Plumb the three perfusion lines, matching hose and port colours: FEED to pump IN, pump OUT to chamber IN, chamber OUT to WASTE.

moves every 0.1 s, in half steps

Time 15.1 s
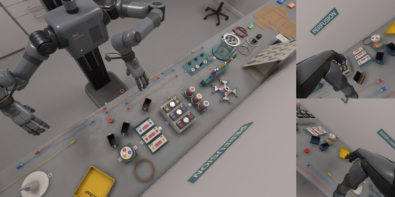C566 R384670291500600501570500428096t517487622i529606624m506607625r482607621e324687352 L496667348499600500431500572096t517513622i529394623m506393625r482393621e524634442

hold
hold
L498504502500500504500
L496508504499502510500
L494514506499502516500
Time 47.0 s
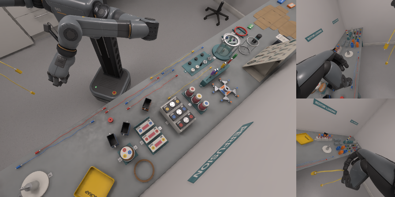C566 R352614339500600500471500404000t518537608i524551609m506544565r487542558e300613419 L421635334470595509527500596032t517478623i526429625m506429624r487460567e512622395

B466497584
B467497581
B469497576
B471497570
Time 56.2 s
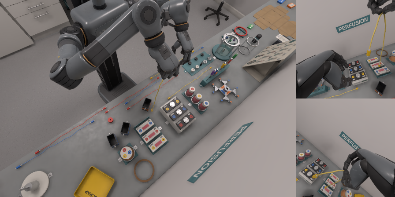C566 R529614326500600500570500428000t518537608i524551609m506544565r487542558e436613321 L549641365478595479429499570032t517478623i526429625m506429624r487460567e565629477

L481506481
L490502491
hold
hold
R500500500
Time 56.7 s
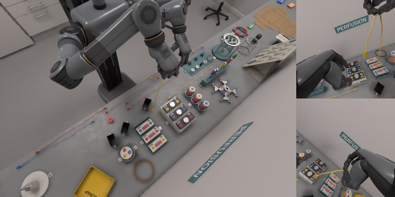C566 R529614326500600500570500428000t518537608i524551609m506544565r487542558e437613321 L547641364478595478429499570032t517478623i526429625m506429624r487460567e565629474

L500498498
L497496488502502498500
L492490471506504496500
L487482449512508493500e501480422
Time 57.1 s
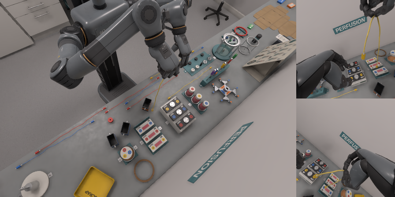C566 R530614327500600500570500428000t518537608i524551609m506544565r487542558e437613321 L546640360479596482430498572032t517478623i526429625m506429624r487460567e566629469

L482478433517512489500e496472406
L474480430517512491500
L472486438512508493500
L473494456506504494500
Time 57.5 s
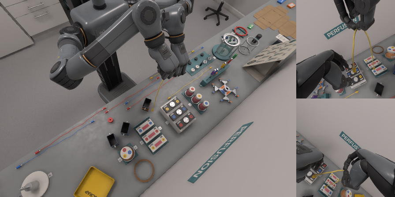C566 R529614326500600500570500428000t518537608i524551609m506544565r487542558e437613321 L540636345484599495436494576032t517478623i526429625m506429624r487460567e563623448

L477500475
L483502485
L489502491
L494502496500500500500
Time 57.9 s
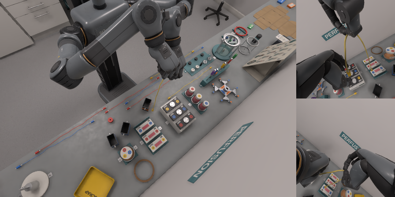C566 R529614326500600500570500428000t518537608i524551609m506544565r487542558e437613321 L537637342485599495436494576032t517478623i526429625m506429624r487460567e562623443

hold
hold
hold
Lt500497500i500503500m500502500
L498498500502500500500t500495500i500505500m500505500
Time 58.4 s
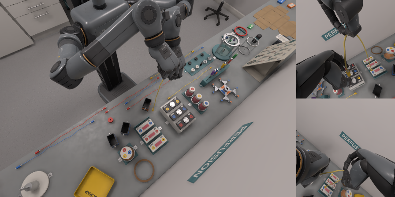C566 R529614326500600500570500428000t518537608i524551609m506544565r487542558e437613321 L537637342485599495436494576030t517476623i526430625m506430624r487460567e561623442

hold
L498500500t500496500i500505500m500505500
Lt500497500i500505500m500505500
Lt500497500i500505500m500505500
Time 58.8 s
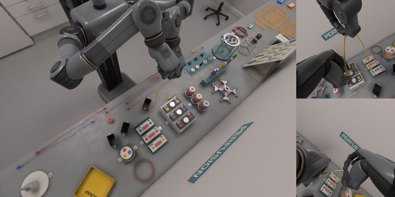C566 R529614326500600500570500428000t518537608i524551609m506544565r487542558e437613321 L537637342485599496436493576019t517472623i525436625m506437624r487460567e561623442

Lt500496500i500505500m500505500
Lt500496500i500505500m500505500
Lt500496500i500505500m500505500
Lt500496500i499505500m500505500
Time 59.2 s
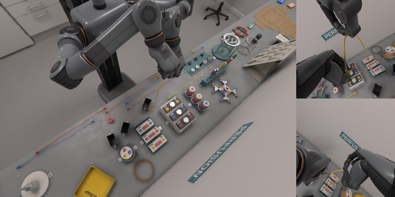C566 R529614326500600500570500428000t518537608i524551609m506544565r487542558e437613321 L537637342485599496436493576009t517468624i525442625m506443625r487460567e561623442

Lt500498500m500505500
Lt500501500i500500499m500505500
Lt501490497i499507498m500504498r500500499
Lt504470487i499516493m500511492r500500497
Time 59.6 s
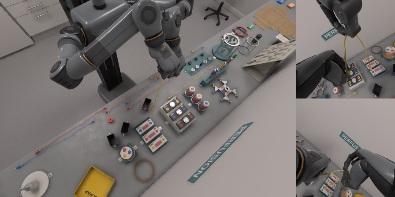C566 R529614326500600500570500428000t518537608i524551609m506544565r487542558e437613321 L537637342485599496436493576004t517466623i524443625m506448623r487460566e561623442

Lt507455474i498525488m500518487
Lt509454471i498529485m500517488r500500497
Lt510458473i497532483m500514491r500500497
Lr500500497
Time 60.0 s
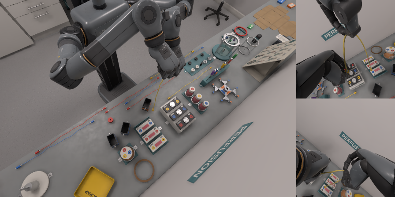C566 R529614326500600500570500428000t518537608i524551609m506544565r487542558e437613321 L537637342485599496436493576000t515460621i525441626m506454619r487460562e561623442

Lt510458473i497534482m500515491r500500497
L500498500r500500497
R500498500502500498500 L504492502498500502500i497535482m500515490
R502498500506502494500 L506482502t511457472r500499498
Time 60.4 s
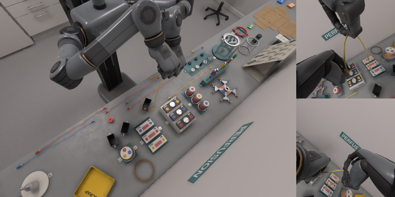C566 R530614326502600502570500428000t518537608i524551609m506544565r487542558e436613320 L537636342484599495436493576000t515460622i524441626m506455620r487460559e561623442

R504498500515506489500 L512466505494498504500
R504498500519508483500 L518452505490496505500t511456472i497536481m500515490r500499498
R504498500523510479500 L524442507488494507500
R506496502527510478500 L526436508487494509500
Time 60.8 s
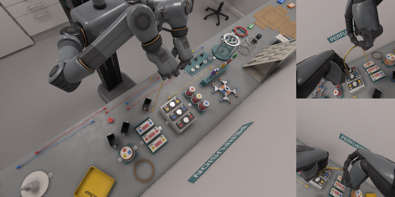C566 R531613327515597517565503424000t518538608i524551609m506544565r487542558e434616319 L541625343480597487434496575000t515461622i524442626m506456620r487459557e562621445

R506496502527510478500 L526434508487494509500t511455471i497537480m500516489r500499499e499480516
R506498500527510478500 L526434506488494507500
R506498500527510480500 L522432501486494507500
R508498502527512480500 L514436497488496507500
